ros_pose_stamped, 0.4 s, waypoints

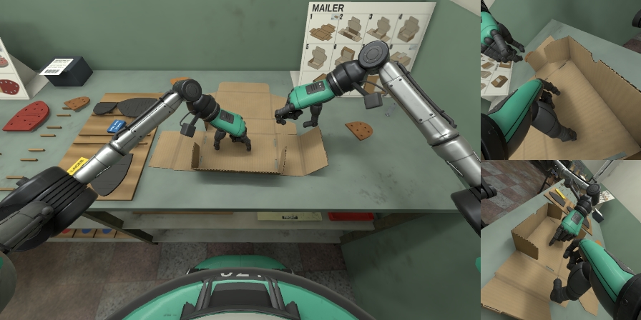R 488 -151 98, 1 8 -100, 5 100 8, 31, tips 15 15 107, 16 78 107, 6 43 74, -10 41 66, -21 39 60. L 474 22 16, 1 -1 -100, 7 100 -1, 60, tips 15 6 124, 15 -95 125, 6 -44 73, -9 -41 64, -21 -39 58. Base. Head 0 50. Camera 118 0 479, 55 0 -83, 0 -100 0
right_pose: {position: {x: 0.4878, y: -0.1510, z: 0.0978}, orientation: {x: 0.026, y: 0.999, z: 0.042, w: 0.005}}
right_gripper: {position: 0.0307}
right_thumb: {thumb_x: 0.0155, thumb_y: 0.0152, thumb_z: 0.1071}
right_index: {index_x: 0.0159, index_y: 0.0783, index_z: 0.1075}
right_middle: {middle_x: 0.0058, middle_y: 0.0434, middle_z: 0.0744}
right_ring: {ring_x: -0.0097, ring_y: 0.0405, ring_z: 0.0658}
right_little: {little_x: -0.0209, little_y: 0.0394, little_z: 0.0596}
left_pose: {position: {x: 0.4739, y: 0.0218, z: 0.0155}, orientation: {x: 0.033, y: 0.999, z: -0.006, w: 0.004}}
left_gripper: {position: 0.0603}
left_thumb: {thumb_x: 0.0154, thumb_y: 0.0059, thumb_z: 0.1240}
left_index: {index_x: 0.0150, index_y: -0.0951, index_z: 0.1254}
left_middle: {middle_x: 0.0063, middle_y: -0.0436, middle_z: 0.0726}
left_ring: {ring_x: -0.0095, ring_y: -0.0407, ring_z: 0.0642}
left_little: {little_x: -0.0215, little_y: -0.0389, little_z: 0.0581}
base: {forward: 0.0000, left: 0.0000, turn_left: 0.000}
head: {pan: 0.000, tilt: 0.878}

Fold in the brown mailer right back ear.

right_pose: {position: {x: 0.5653, y: -0.1770, z: 0.0657}, orientation: {x: 0.026, y: 0.999, z: 0.042, w: 0.002}}
right_gripper: {position: 0.0306}
right_thumb: {thumb_x: 0.0165, thumb_y: 0.0152, thumb_z: 0.1071}
right_index: {index_x: 0.0155, index_y: 0.0784, index_z: 0.1073}
right_middle: {middle_x: 0.0057, middle_y: 0.0434, middle_z: 0.0739}
right_little: {little_x: -0.0206, little_y: 0.0394, little_z: 0.0596}
left_pose: {position: {x: 0.4739, y: 0.0239, z: -0.0027}, orientation: {x: 0.033, y: 0.999, z: 0.000, w: -0.002}}
left_gripper: {position: 0.0567}
left_thumb: {thumb_x: 0.0147, thumb_y: 0.0022, thumb_z: 0.1247}
left_index: {index_x: 0.0152, index_y: -0.0956, index_z: 0.1255}
left_middle: {middle_x: 0.0063, middle_y: -0.0436, middle_z: 0.0727}
left_little: {little_x: -0.0213, little_y: -0.0388, little_z: 0.0581}
base: {forward: 0.0000, left: 0.0001, turn_left: 0.000}
head: {pan: -0.001, tilt: 0.877}
